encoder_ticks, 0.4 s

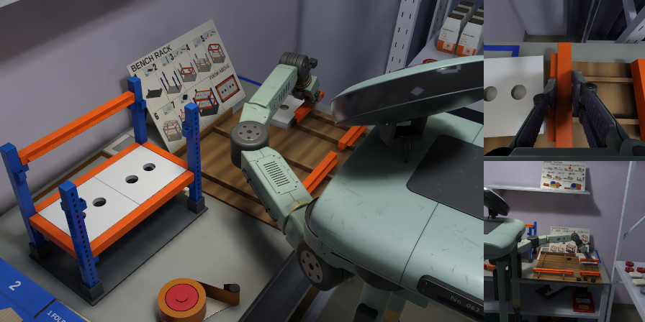R joints 23 94 85 59 85 58 7, 625 -676 105, 2 -61 -79, -100 -2 0, 22. Torso joints 617. Base. Camera -3 693 1043, 42 -65 -63, -83 -56 2
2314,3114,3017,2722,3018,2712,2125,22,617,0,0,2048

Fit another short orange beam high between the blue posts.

2311,3118,3015,2725,3016,2717,2121,12,617,0,0,2048
